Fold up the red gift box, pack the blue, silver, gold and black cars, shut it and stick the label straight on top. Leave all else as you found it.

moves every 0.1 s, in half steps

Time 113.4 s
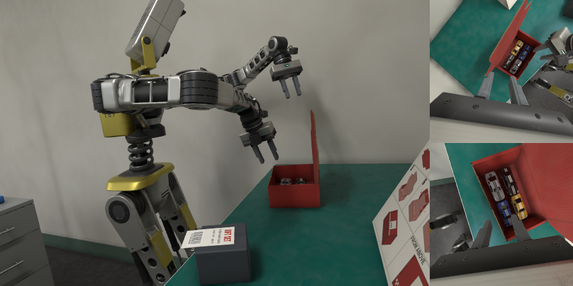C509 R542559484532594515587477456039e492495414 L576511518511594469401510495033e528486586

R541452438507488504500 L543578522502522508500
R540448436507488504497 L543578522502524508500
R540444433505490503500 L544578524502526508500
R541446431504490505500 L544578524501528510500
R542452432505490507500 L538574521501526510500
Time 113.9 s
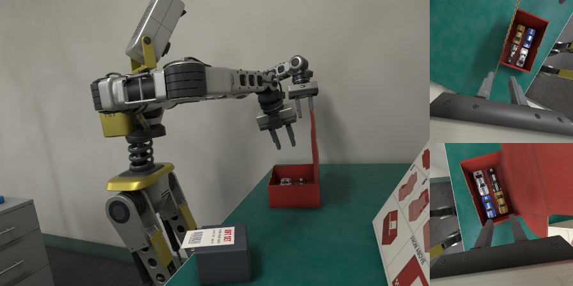C509 R553545466526594524592484464035e486490404 L588533524495595470402501520033e531494579

R545456431504490509500 L532564516502522508500
R549464429505492512500 L518538508503514504500
R549474429504494514497
R545494440503494515500
R541508452504494518500
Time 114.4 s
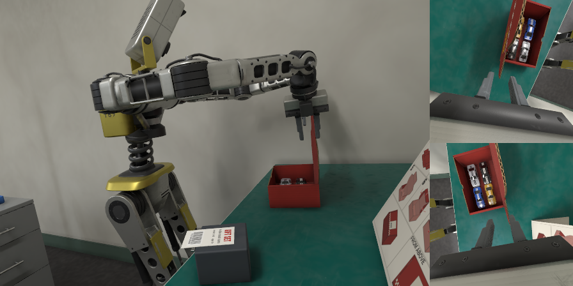C509 R566538448511595530596498471032e489489409 L591540525490595471404498528033e532496572

R528512470502496513500
R511506488500498504500
R502502497
hold
hold
hold
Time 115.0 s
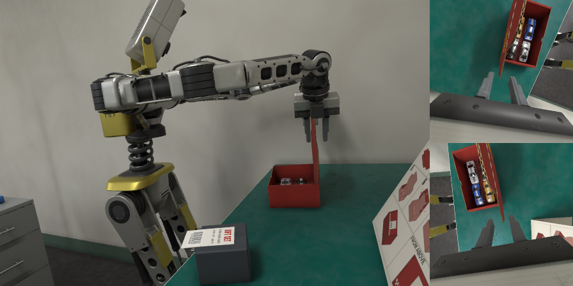C509 R568540445507595530596502472032e493490416 L592540525490595471404498528033e532496572

hold
hold
R501510503500502500497 L500512496500500500497
R502522505500502500495 L498524492499500502495
R503538511499500502497 L496538486499498502496
R504546514501500503496 L495546484500498500496
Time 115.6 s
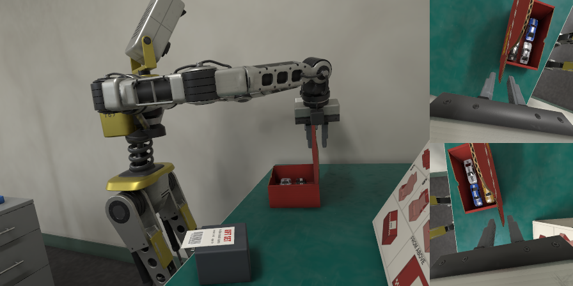C509 R568546447506595530596503472023e494492417 L591546523489595471404497527024e532498571

R505542512e504512514 L494542485
R503530506e502508508 L497528489e499506497
R501512503 L498514495
R499504502 L501502498500498500500
R500502500 L499502502
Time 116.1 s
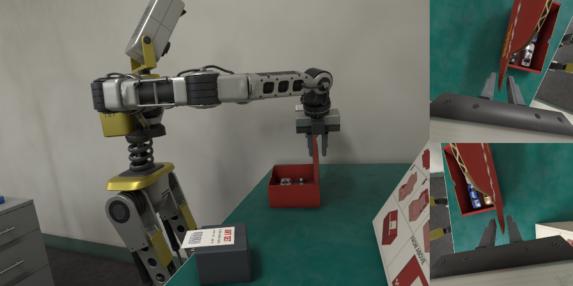C509 R569551448506595531596503471023e495495419 L590551521489595471404497527024e532500570

R502500501500500500495 L500500500500500500495
hold
L500500500500500500495
R500500500500500500495
L500500500500500500496
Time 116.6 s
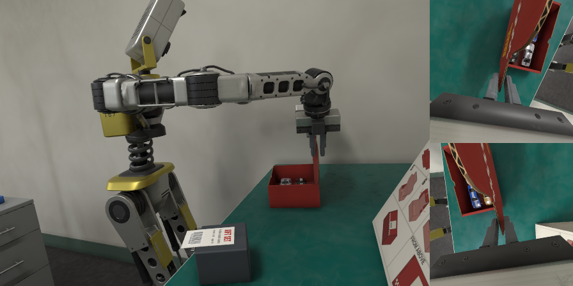C509 R569551448506595531596503471013e495495419 L590551521489595471404497527010e532500570

R498500499500500500496
L500500500500500500497
R500500500500500500497
L500500500500500500497
R500500500500500500497
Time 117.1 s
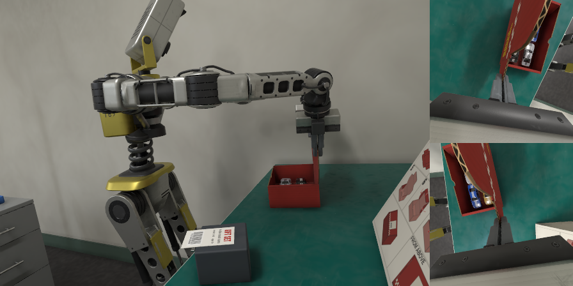C509 R569551448506595531596503471002e495495419 L590551521489595471404497527002e532500570

hold
hold
hold
L499500502500500500505
R500500500500500500505
hold
R500500500 L500500500
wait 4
R496500503500514500500 L495500502500488500500
R491500504500528500500 L490500501500474500500
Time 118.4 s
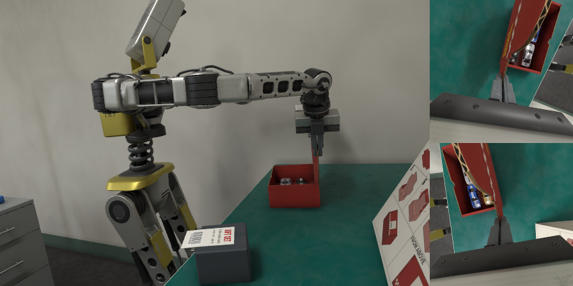C509 R569551448508595530595503468002e494495417 L590551521491595471403497523002e532501572

R487500507500534500500 L486500501500466500500
R487500507500536500500 L486500501500464500500
R488500509500536500500 L485500498500464500500
R488500509500536500500e484486475 L485500498498464499500
R488500509499536497500e487486479 L485500498499464497500e485502535
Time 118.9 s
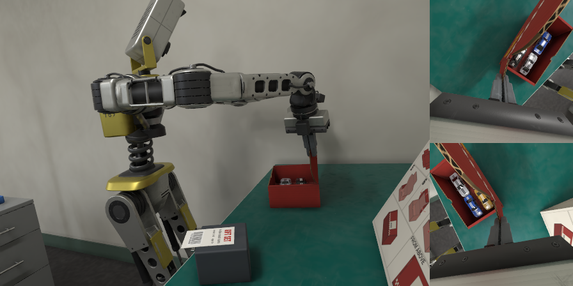C509 R565551450518595525579501438002e489493409 L586551522503595470401499490002e528503583

R489500512499536497500e489490483 L483500497499464497500e488494530
R489502512499536497500 L484500496499464497500
R489502512500536496500 L484502496497466496500
R489502512500536496500 L485502494497466496500
R490502513500536496500 L483502493497464496500
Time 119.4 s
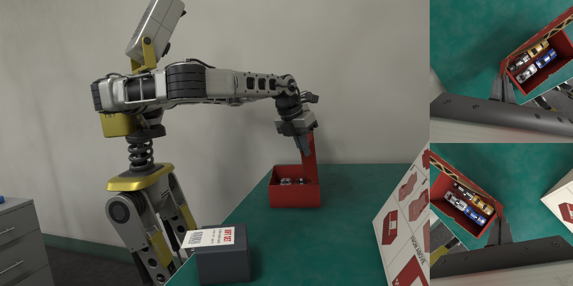C509 R562551453529594516553498415002e486491404 L582551521517594471410503457002e525503590

R490502513500536496500 L483502493497464496500
R490502513500536496500 L483502493495466497500
R492502514501534494500 L486502492495466497500
R492504514501534494500e507492508 L484504491494466494500
R491504516502536492500e505488507 L484504491494466494500
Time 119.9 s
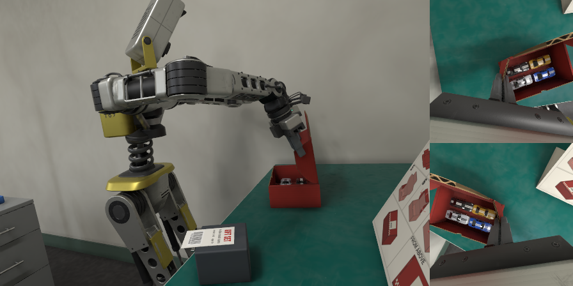C509 R559552456539592505522496403002e487489405 L578552520530592476430505429002e522504594

R491504516503536490500 L484504491492466493500
R491506516501534489500 L484506491493466492500
R491506516502532488500 L484506491491466491500
R491506516504532489500 L484506491490468490500
R491506516504532489500 L484508491490468490500
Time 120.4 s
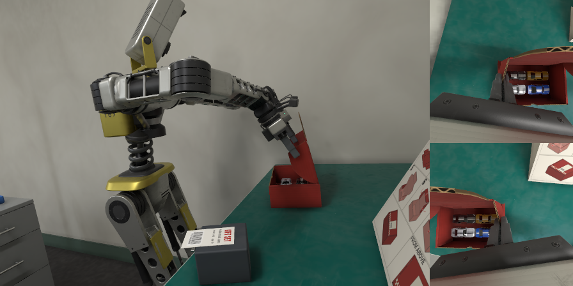C509 R557553460548587492489497401002e489490408 L573553518545587482457504410002e521507594

R490510515503532486500 L483512493488470489500
R488512514503530483500 L482514495487472486500
R486514513503526479500 L481516496486474483500e493518501
R484518512500520475500 L480518498486478481500e490518506
R483522511498514471500e508522518 L478524502487486474500
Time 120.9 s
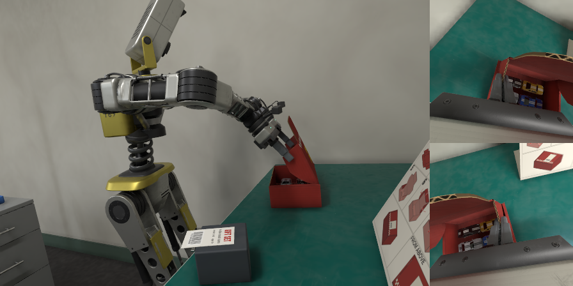C509 R554557464562576479464504407002e491495412 L569557516563576485481497402002e519512595

R479524509494508469500 L477526503489492471500
R478526506492504468500 L478528506489498471500
R480528507492500468500 L480530507490500469500
R484530505491500467500 L482532508491500467500
R484532505490498469500e503540527 L483534506492502468500
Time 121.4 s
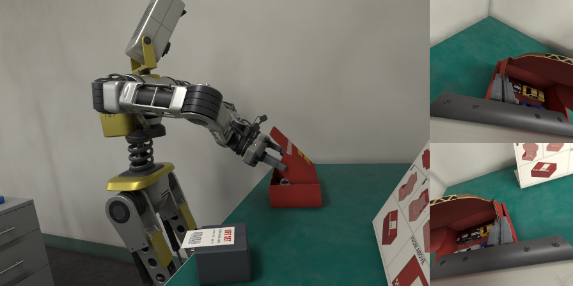C509 R548564466582550472463509408002e492505417 L564564517584550480482491402002e511522599

R485534503488498468500 L487534507493502467500
R487534502488498468500 L488534505493502467500
R490530501490498472500e491552525 L491532504495502472500
R492524502492500477500e485552515 L494526503497502477500
R495514502495500488500e489534508 L495516502498500487500
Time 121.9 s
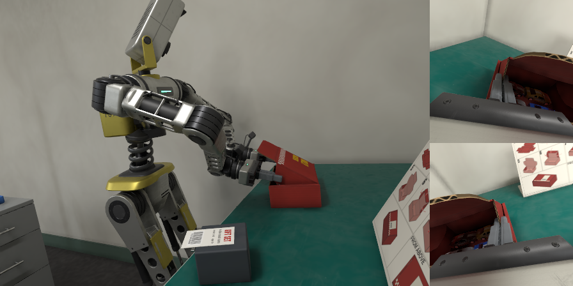C509 R546572467593522470467509406002e491518424 L561572518594522476477491403002e505531598

hold
hold
hold
hold
L500500500500500500500
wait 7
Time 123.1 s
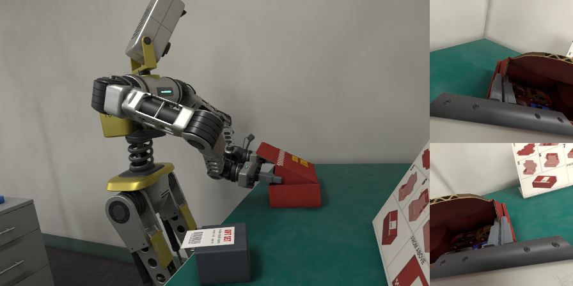C509 R545573467593521470467509406002e490520424 L560572518595520476477491403002e505532597

R500500500500500500520 L500500500500500500520
hold
hold
hold
hold
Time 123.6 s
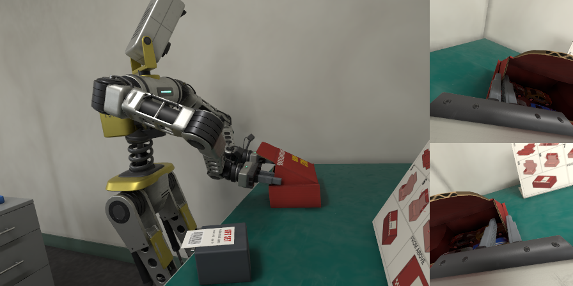C509 R545573467593521470467509406022e490520424 L560572519595520476477491403019e505532598

hold
hold
hold
R497500501 L497500501
R488498505 L486498504
R475494509e489516491 L473496508
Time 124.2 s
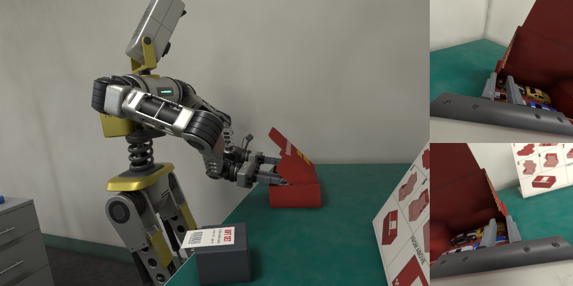C509 R543572467593521470467509406022e490520424 L558572519595520476477491403022e504532598

R456490514e477532487 L455492511
R445488517e475538488 L445488513
R454490513e479532493 L455488511500500500500
R470494509e486520497 L470494509
Re494508499 L486498504
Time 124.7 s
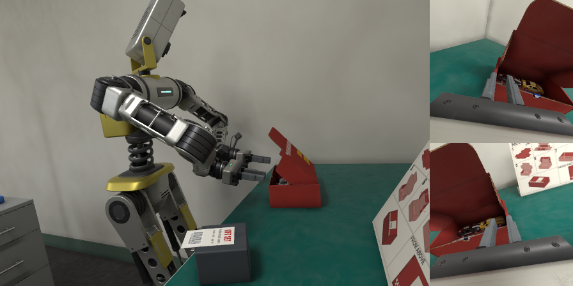C509 R532570471593521470467509406022e485528422 L547570522595521476477491403022e501531602

R497500501
hold
hold
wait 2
R499500502e480522491
Re460542482
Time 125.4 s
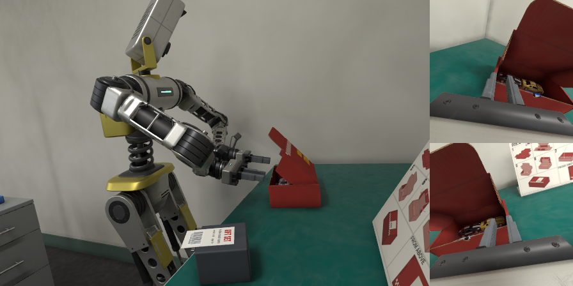C509 R532570471593521470467509406022e483530421 L547570522595521476477491403022e501531602

Re452546483
Re452544487
R500500500500500500500e450544491
R500500500e455540495
Re471522498
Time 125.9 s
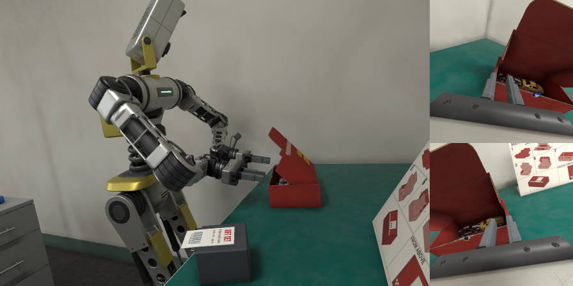C509 R532570471593521469467509406022e470542418 L547570522595521476477491403022e501532602

hold
hold
hold
hold
R498490508490494501503 L504502509501500514496
R497480517477488503505 L513504518502498526493
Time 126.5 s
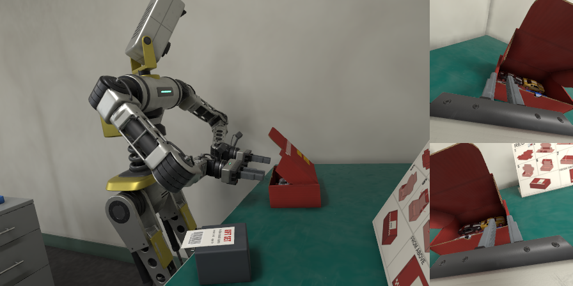C509 R532568472594520471470504405027e469542418 L548570523593527476478490403015e501530603

R499474527470484504500 L522504522501494530500
R505472532468482505500 L531506522504492534497
R509468537468482505500 L542506523503490536500
R511468538468482505504e536474513 L552502522501488535500
R511468538468482505500e538470514 L562496521500488537500
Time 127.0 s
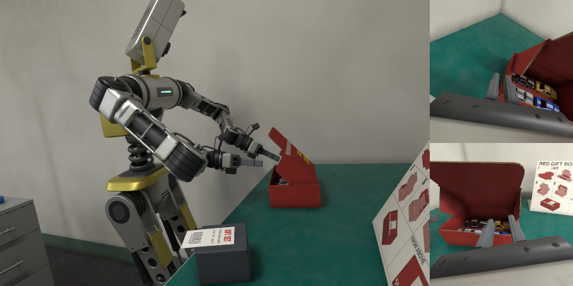C509 R534560481597517482487473405031e476537420 L559571529581556485491487401012e504521606

R513466539468482505500 L568492517498490536496
R514466540467484507500 L576488515492490535500e529462493
R513466539467484507503 L583486512488492534500e530466487
R513466539469482506500 L585482504484496532500e529470484
R513466539469482506500 L579482494483502531494
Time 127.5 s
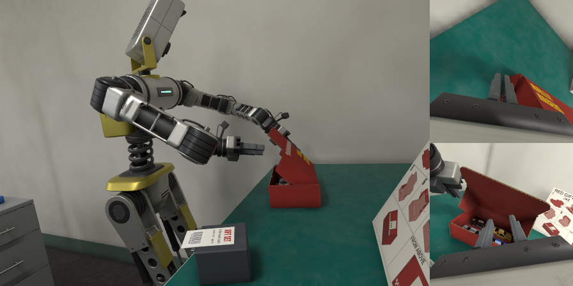C509 R537551492598519493504444417034e485529425 L582567532561577483503477403000e512512604

R514466537467482507500 L570484486477508529500
R512468536468480508503 L557488479475514525500
R512468536469480506500e527456513 L544492474476518523500
R510468535469482506500e527452517 L533494470478520520500
R510470535468482508500 L522500469477522517500
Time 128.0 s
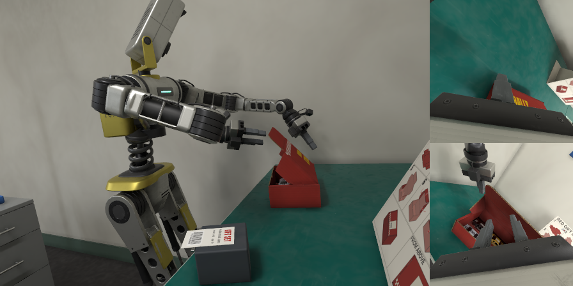C509 R541542502597525503522423440037e493517429 L595564525539582458496456410000e519510596

R509470533468480508500 L511504467477524517500
R510472531469478506500 L501510466478526515500
R510474528469478506500 L496510466479528513500
R510476526469480506500 L489514466481528514500
R512480523471480507500 L486518467484528516500
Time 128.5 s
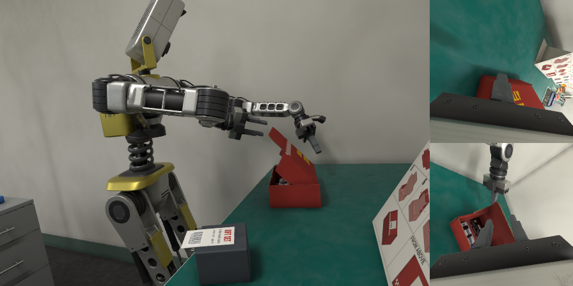C509 R543535510593533514536411471037e497505432 L594567516513575435483438424000e523515585

R514486517472480505500e509452500 L483520472486524517500
R513492510475482504500 L485516478488520514500
R509496505485490503500 L490510490493512508500
L497504496
hold
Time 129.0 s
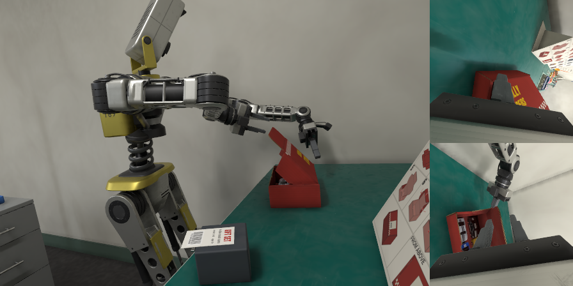C509 R546533512591538518540409488037e499497432 L592570512498571429480431431000e526518575

hold
hold
R508508498 L499512490
R519514495500500500497 L496526475
R530522491 L493544459
R532526492500500500479 L491552451
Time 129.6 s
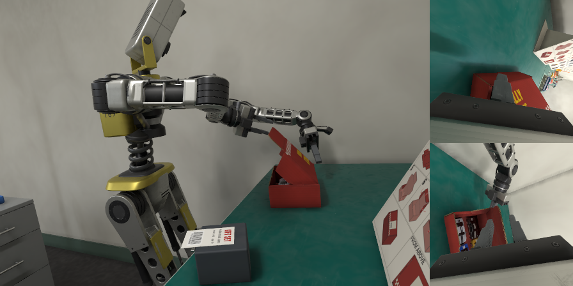C509 R550536511591538518540409488034e498498431 L591576507498571430480431431000e526520570

R516524495 L486542463
R500522500500500500487 L483524481500500500500
R489526503 L489508496
R489520503
R494516503
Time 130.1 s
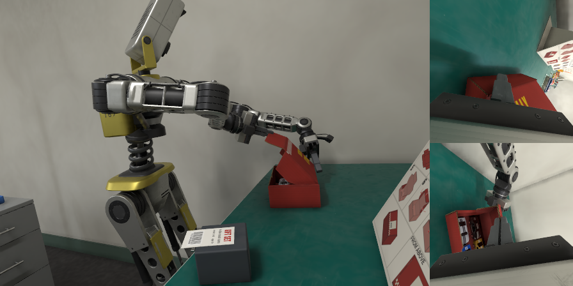C509 R549542511591538518540409488002e498502432 L589581502499571429480431431000e525523567

R502510501
R505512498497500489500e501504510
R505516498493500476500
R508518498491502470500
R510518499490502469500
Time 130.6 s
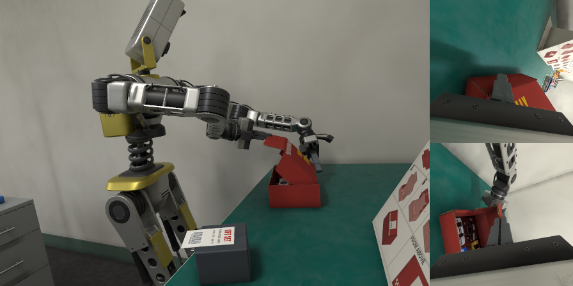C509 R549544512596524517525404492002e498506435 L589581502499571429480431431000e525523567

R510518499491502467500
R508518498491502467500
R508518498491500467500
R511516497491500467500
R513516498491502467500e487542516
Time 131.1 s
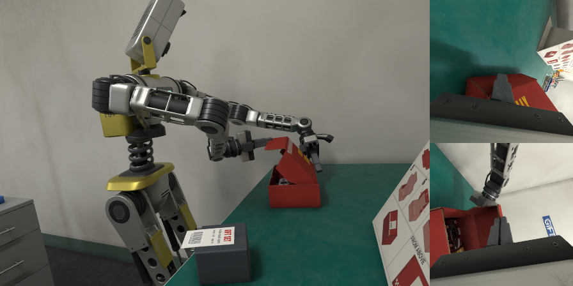C509 R549548511599493516492400502002e497514441 L589581502499571429480431431000e525523567

R513516498491502467500e482550513
R511516497490502469500e480550512
R511516497492500473510e478546511
R508524498496500486506e478542506
R509530496499502502504e480536498
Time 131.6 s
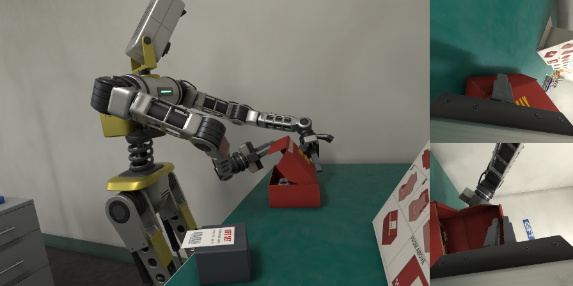C509 R552552511593468517466406509006e491526444 L589581502498571430480431431000e525523567

R512538495504502518500
R516542495509500530512
R519540495510500531500
R516534495510500528503
R498518499507500524500
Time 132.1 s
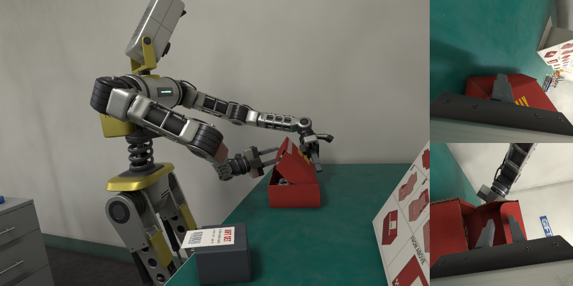C509 R555562510598488516487401503031e489529442 L589581502498571429480431431000e525523568

R476502507506500522508
R455492511506500526500e503492483
R440488517509500533507e504490481
R437480518510500535500e502492485
R446474516508500534506e502492488
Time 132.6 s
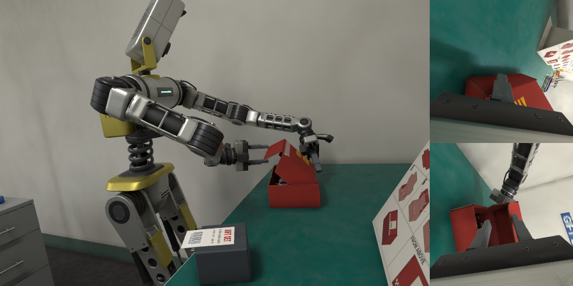C509 R543560513598513516514401496046e490528437 L589581502498571429480431431000e525523568

R462462511509500533500e507484488
R480452507511502534507
R494444503510500535500
R504438500508500534500
R522436494509500533500
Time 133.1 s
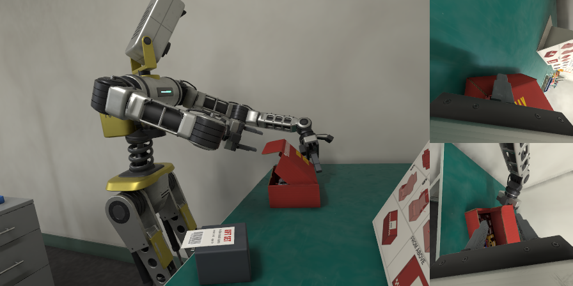C509 R538546515589543518545412487059e492521433 L588581502498571429480431431000e525524568

R538440489511500534500
R552448485509500533500
R557460484509500530500
R553480484508500523500e508470490
R542498487506500515500
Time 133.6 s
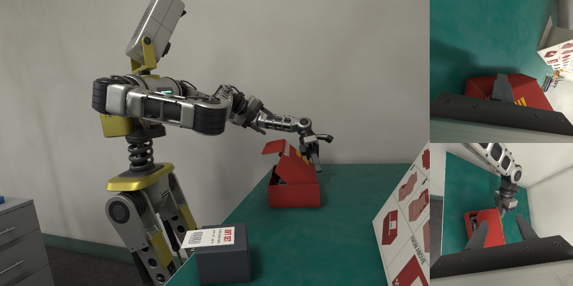C509 R551534511573564523568429480059e495511429 L588581502498571429480431431000e525524568

R524502493502500508500
hold
R500500500
hold
hold
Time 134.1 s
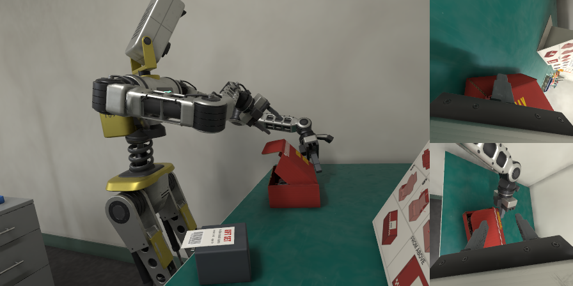C509 R554534510571566523570432479059e495511429 L588581502498571430480431431000e525524568

R500528500501500503500
R500554500502498508500
R505562498502498508500
R512558495502500505497
R515554494502500505500
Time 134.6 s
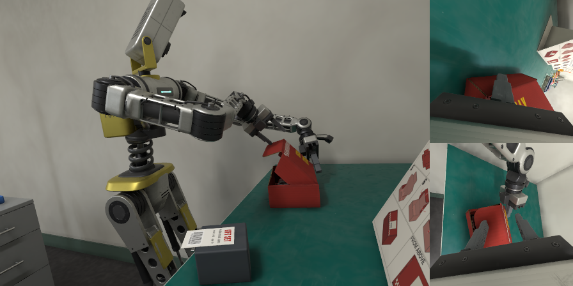C509 R555546510568569525574436479057e493516429 L588582502498571430480431431000e525524568

R516552495501500503491
R508550498498500499500
R498550499497500496494
R492542502497502494500
R490534501498502492500
